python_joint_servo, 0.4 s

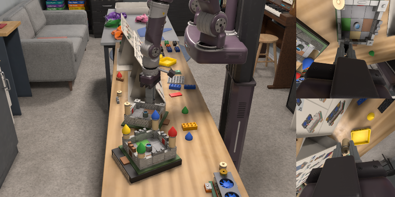R joints 32 17 37 110 0 17 5, 319 -351 174, 0 0 -100, -61 -80 0, 24. L joints 33 20 42 104 2 14 -60, 322 358 141, 0 -1 -100, -43 -90 1, 12. Torso joints 805. Base. Camera 295 1492 770, 3 -87 -48, -100 -3 0
right.servo_j([0.565, 0.288, 0.640, 1.925, 0.004, 0.289, 0.081])
right.gripper.move(0.024)
left.servo_j([0.585, 0.351, 0.736, 1.815, 0.032, 0.242, -1.055])
left.gripper.move(0.012)
torso.move(0.805)
base.move(0.000, 0.000, 0.000)

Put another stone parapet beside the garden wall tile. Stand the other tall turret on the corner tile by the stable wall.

right.servo_j([0.574, 0.280, 0.643, 1.934, 0.014, 0.282, 0.063])
right.gripper.move(0.000)
left.servo_j([0.587, 0.341, 0.739, 1.826, 0.033, 0.234, -1.059])
left.gripper.move(0.000)
base.move(0.023, 0.006, 0.094)
